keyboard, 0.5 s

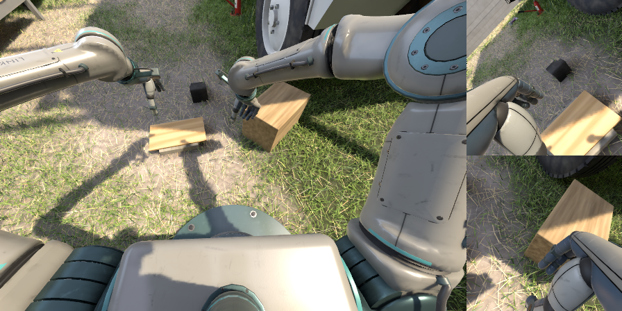R 22 457 452, -32 94 -12, 61 30 73, 42, tips 15 16 122, 21 72 123, 4 73 123, -12 75 120, -28 83 106. L -256 361 439, 0 100 0, 6 0 -100, 93, tips 15 10 122, 21 -103 119, 4 -105 123, -13 -106 119, -28 -102 98. Camera 699, 0 86 51, 100 0 0

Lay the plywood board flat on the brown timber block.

R> a58 f55 s2 k4 e30 j22 x15 thumb 1 10 -2 index 0 -5 -1 middle 0 -3 -1 ring 0 -1 -1 little 0 -6 1
